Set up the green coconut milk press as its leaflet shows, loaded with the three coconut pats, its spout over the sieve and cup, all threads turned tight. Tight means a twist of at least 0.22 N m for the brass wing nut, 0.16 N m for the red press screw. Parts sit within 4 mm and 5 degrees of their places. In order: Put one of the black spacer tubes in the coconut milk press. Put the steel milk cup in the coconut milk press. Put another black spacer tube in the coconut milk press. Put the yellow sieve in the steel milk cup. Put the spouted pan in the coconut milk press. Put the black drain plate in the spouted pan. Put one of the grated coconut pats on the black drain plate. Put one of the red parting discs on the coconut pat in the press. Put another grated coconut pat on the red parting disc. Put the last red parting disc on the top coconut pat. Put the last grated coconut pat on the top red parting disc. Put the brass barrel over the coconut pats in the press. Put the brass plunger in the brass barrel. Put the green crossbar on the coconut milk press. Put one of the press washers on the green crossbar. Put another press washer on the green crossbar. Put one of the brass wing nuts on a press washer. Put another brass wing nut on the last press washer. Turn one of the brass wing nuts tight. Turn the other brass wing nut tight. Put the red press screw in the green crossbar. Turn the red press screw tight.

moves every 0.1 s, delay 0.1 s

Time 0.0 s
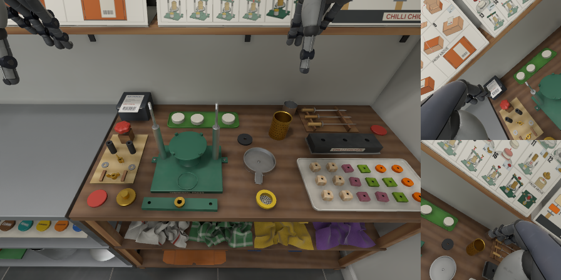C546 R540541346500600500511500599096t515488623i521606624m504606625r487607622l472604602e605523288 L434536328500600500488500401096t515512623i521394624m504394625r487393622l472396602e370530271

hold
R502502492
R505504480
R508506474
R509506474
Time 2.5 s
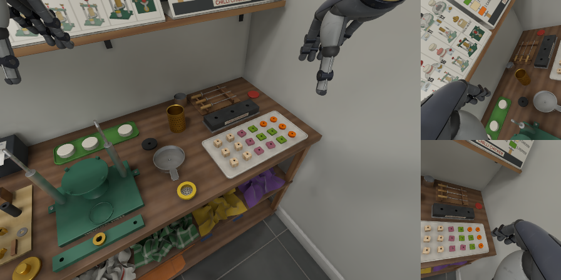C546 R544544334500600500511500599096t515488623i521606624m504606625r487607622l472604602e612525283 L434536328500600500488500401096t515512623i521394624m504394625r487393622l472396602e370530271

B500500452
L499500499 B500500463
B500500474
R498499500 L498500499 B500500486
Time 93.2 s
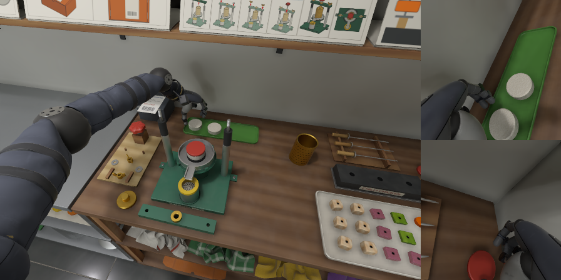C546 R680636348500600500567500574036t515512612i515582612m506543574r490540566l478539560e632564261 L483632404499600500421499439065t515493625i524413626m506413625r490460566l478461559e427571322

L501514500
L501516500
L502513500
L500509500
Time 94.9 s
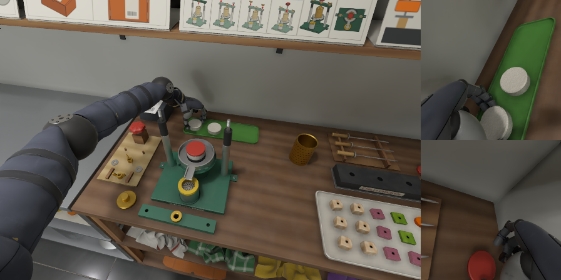C546 R680636348500600500567500574036t515512612i515582612m506543574r490540566l478539560e632564261 L484639404500600500421500439051t515487625i524422626m506421625r490460566l478461559e429575322

Lm500503499
Li500503500r500500497l500500497
Lr500500497l500499498
hold
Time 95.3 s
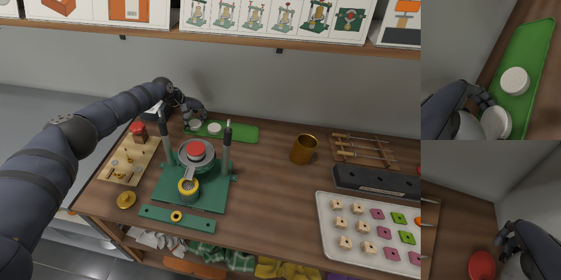C546 R680636348500600500567500574036t515512612i515582612m506543574r490540566l478539560e632564261 L484639404500600500421500439050t515487624i524422625m506421625r490460562l479461556e429575322

L500498500
L500490498500499500500t501495500r500499499l500499499
L501480495500497500500
L502472486500495500500e474477498
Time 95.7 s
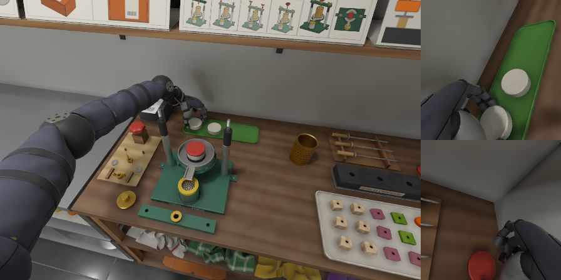C546 R680636348500600500567500574036t515512612i515582612m506543574r490540566l478539560e632564260 L484635403500600500422500437050t515487624i524422625m506422625r490459560l478459554e426572321

L503469474500493500500
L503468466500491500500
L504469463500490500500
L506469462500489500500
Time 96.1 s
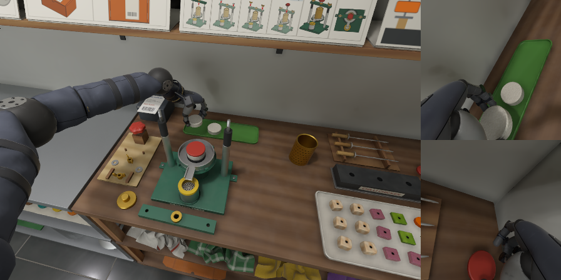C546 R680636348500600500567500574036t515512612i515582612m506543574r490540566l478539560e632564261 L486621390500600501431501428050t516487624i524422625m506422625r490459560l478459554e411560319

L506470461499488500500
L505471460499487499500
L505472460499486499500
L504475458499486500500e491482494
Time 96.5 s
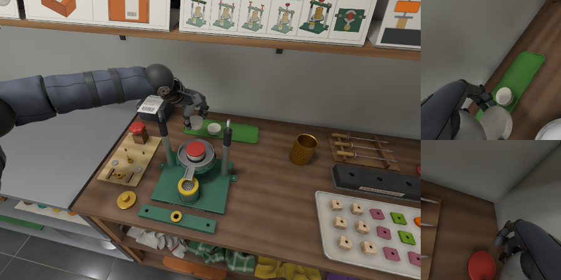C546 R680636348500600500567500574036t515512612i515582612m506543574r490540566l478539560e632564261 L488609373500600501446501416050t516487624i524422625m506422625r490459560l478459554e403552315

L504479456499487500500
L503487455499489500500
L502495458499492500500
L501503468499495500500
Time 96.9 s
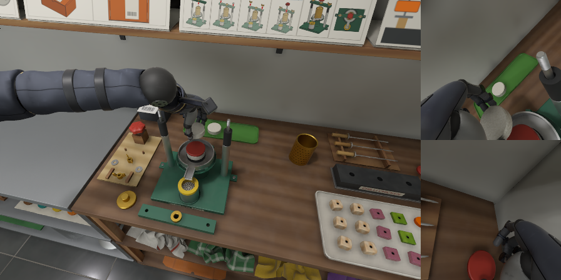C546 R680636348500600500567500574036t515512612i515582612m506543574r490540566l478539560e632564261 L489603354500600501460501408050t516487624i524422625m506422625r490459560l478459554e399548312

L500509480499497500500
L500508491
L501503497
hold
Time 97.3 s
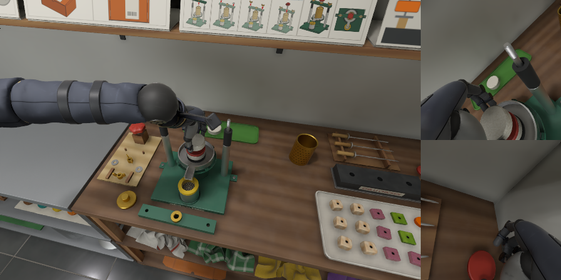C546 R680636348500600500567500574036t515512612i515582612m506543574r490540566l478539560e632564261 L489605349500600501463501407050t516487624i524422625m506422625r490459560l478459554e399549312

hold
L500504500500500501500
L500507500e504500502
L499508500499500501500e502499501
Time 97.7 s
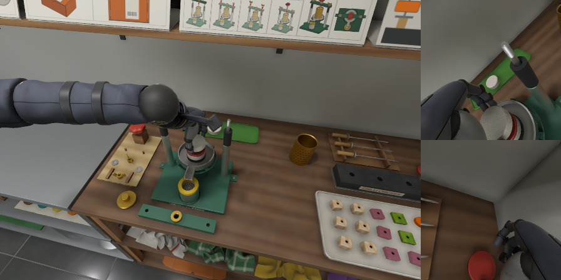C546 R680636348500600500567500574036t515512612i515582612m506543574r490540566l478539560e632564261 L489607348499600500463500407050t516487624i524422625m506422625r490459560l478459554e400550313

L500506500t500496500i499502500m500502500
L500504499500500500500t500499500i500501500m500501500
Lt500501500i500499500m500499500
Lt500502500i500498500m500498500
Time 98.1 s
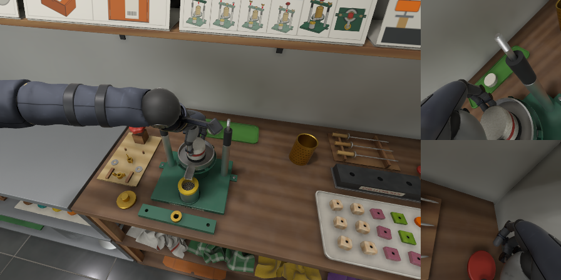C546 R680636348500600500567500574036t515512612i515582612m506543574r490540566l478539560e632564261 L489609348499600500463499407051t515488624i524422625m506421625r490459560l478459554e400549313

L500499500t500503500i500496500m500496500
Lt500504500i500495500m500495500
Lt500503500i500495500r500500502l500500502
Lm500497500
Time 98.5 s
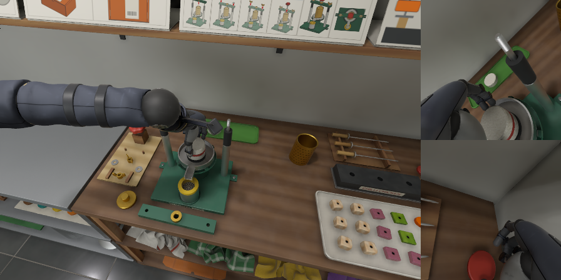C546 R680636348500600500567500574036t515512612i515582612m506543574r490540566l478539560e632564261 L489608348499600500463499407060t515491624i524416625m506416625r490459561l478459555e400549313

hold
Lr500500502l500500502
hold
Lr500500502
Lr499500502l500501501
R500501499 L500498500
R501509498 L500490500
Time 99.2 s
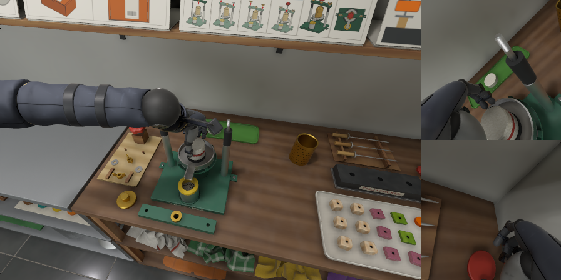C546 R680636348500600500567500574036t515512612i515582612m506543574r490540566l478539560e632564260 L489608348499600500463499407062t515492624i524415625m506415625r490459565l478460558e400549313

R502517497500500501500 L499480503r500501501l501500501
R501519498 L495476515500501500500
R500516499 L490477529l501501501
R499510500499500500500 L484481539500501500500
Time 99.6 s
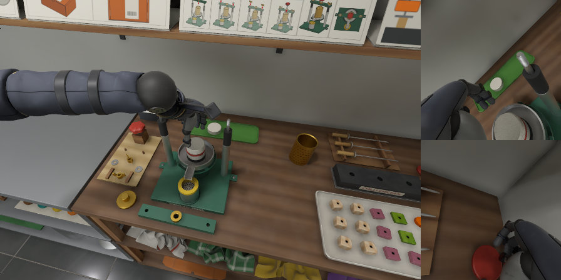C546 R681644347499600500567501574036t515512612i515582612m506543574r490540566l478539560e630568262 L487599355499600500462500407062t515492624i524415625m506415625r490460566l479460559e399546312

L479484544500502500500e495494496
L471489542500502500500e490497493
L465496534500502500500e485503490
L457503518500502499500e475506482
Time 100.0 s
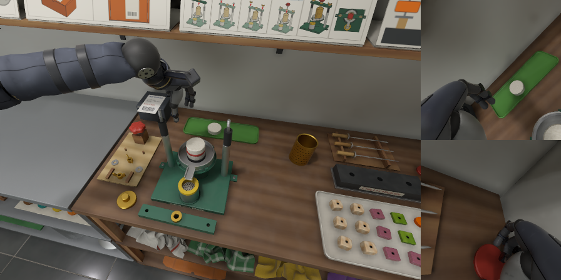C546 R681644348499600499567501574036t515511612i515581612m506543574r490540566l478539560e630568263 L475594372499600500459499409062t515492624i524415625m506415625r490460566l479461559e395545309

Ri500501501 L451507503501502500500
Rt500501500 L450509489501501500500
L453508480500501500500
Ri500501501 L456507475
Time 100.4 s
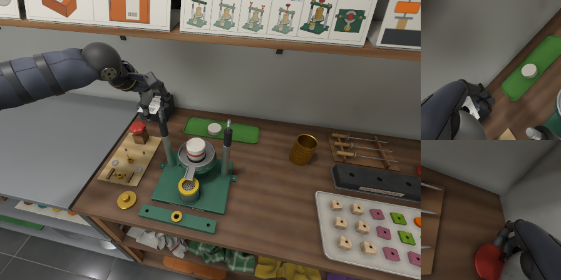C546 R681644348499600499567501574036t515512612i515582612m506543574r490540566l478539560e630568263 L454598369500600500457500410062t515492624i524415625m506415625r490460566l479461559e381549296

L457507472500501500500
L459506471
Ri500501502 L462505473499501500500
L471505478499502500500
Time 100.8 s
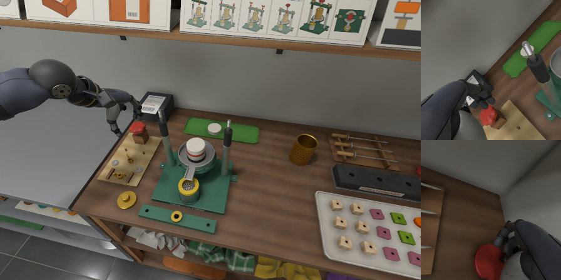C546 R681644348499600499567501574035t515512612i515582613m506543574r490540566l478539560e630568263 L436600357500600501456501410062t515492624i524415625m506415625r490460566l479461559e369552278

L480505485
L490503493
Ri500501500
hold
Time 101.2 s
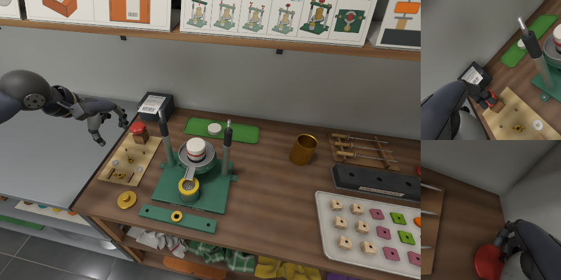C546 R681644348499600499567501574035t515512612i515581613m506543574r490540566l478539560e630568263 L430602353500600500455500411062t515492624i524415625m506415625r490460566l479461559e366553271

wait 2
Ri500502501
R500501500t500499500
R500500500
R500499500t501505495i501496495
